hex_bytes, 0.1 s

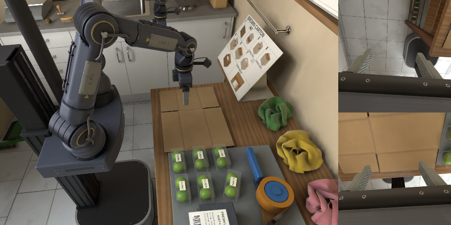R 33 616 722, 0 100 0, 9 0 -100, 96. L -65 608 1176, 0 100 -4, 9 -4 -99, 89. Base. Camera 1657, -3 71 71, 100 5 0

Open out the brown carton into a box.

82B8DF87480D8058016C986E91E88A7E18038067D4800800800
